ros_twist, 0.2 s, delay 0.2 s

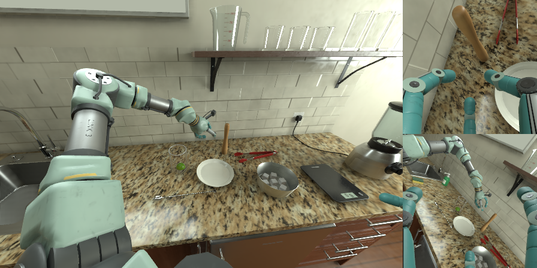R 381 -112 403, 2 100 -7, 100 -2 1, 142, tips 0 -82 147, 71 41 147, -71 41 147. L 620 419 188, 69 -7 -72, -11 -99 0, 49, tips 0 32 146, 28 -16 146, -28 -16 146. Camera 96 57 557, 67 54 -51, 62 -78 0

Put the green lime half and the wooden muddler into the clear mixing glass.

right_twist: {linear: {x: 0.000, y: 0.000, z: 0.000}, angular: {x: 0.00, y: 0.00, z: 0.00}}
right_gripper: {position: 0.142}
right_thumb: {thumb_x: 0.000, thumb_y: 0.000, thumb_z: 0.000}
right_index: {index_x: 0.000, index_y: 0.000, index_z: 0.000}
right_middle: {middle_x: 0.000, middle_y: 0.000, middle_z: 0.000}
left_twist: {linear: {x: 0.034, y: -0.005, z: -0.011}, angular: {x: -0.03, y: -0.11, z: 0.01}}
left_gripper: {position: 0.049}
left_thumb: {thumb_x: 0.000, thumb_y: 0.000, thumb_z: 0.000}
left_index: {index_x: 0.000, index_y: 0.000, index_z: 0.000}
left_middle: {middle_x: 0.000, middle_y: 0.000, middle_z: 0.000}
